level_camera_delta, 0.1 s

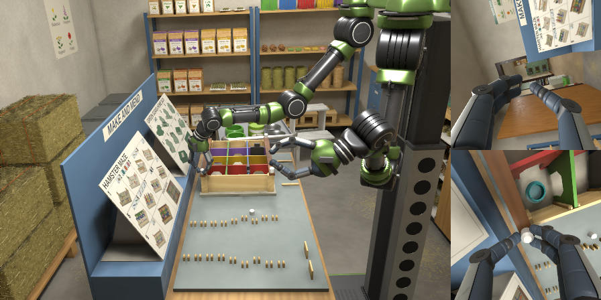R -129 710 1405, 6 100 -5, 95 -7 -29, 11, tips 0 -15 145, 12 14 146, -12 12 145. L 107 388 823, -99 0 16, -5 94 -33, 12, tips 0 15 145, 12 -14 147, -12 -14 147. Base. Camera 1710, -2 40 91, 100 4 0

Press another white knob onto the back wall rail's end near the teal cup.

R500499501500500500506t500496499i500505499m500506500 L500500500500500500501t500499500i500500500m500500500 B500500500
